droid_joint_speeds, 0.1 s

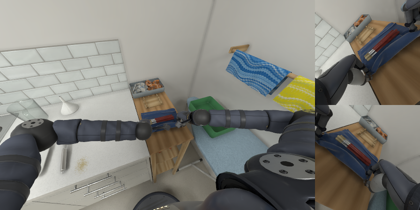R joints 43 74 -73 126 27 -55 68, 443 -293 936, 0 0 -100, 100 2 0, 0, tips 14 42 122, 20 54 124, 7 45 63, -10 43 56, -22 42 51. L joints 78 6 -109 101 36 -76 99, 461 -88 937, 0 1 -100, -98 20 0, 0, tips 15 -39 125, 17 -52 126, 6 -45 63, -10 -43 56, -22 -42 51. Torso joints 798. Base. Head -20 46. Camera 126 -28 1511, 66 -24 -72, -34 -94 0

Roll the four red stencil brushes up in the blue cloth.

[0.00, 0.00, 0.00, 0.00, 0.00, 0.00, 0.00, 1.00, -0.005, -0.069, 0.025, -0.008, 0.060, 0.023, 0.000, -0.006, 0.030, 0.001, -0.013, 0.021, -0.004, 0.000, 0.010, 0.00, 0.00, 0.00, 0.00, 0.00, 0.00, 0.00, 1.00, -0.007, 0.085, 0.034, -0.017, -0.088, 0.039, 0.000, -0.003, 0.024, 0.001, 0.008, 0.017, 0.000, 0.000, 0.000, 0.000, 0.000, 0.000, 0.00, 0.00, 0.00]
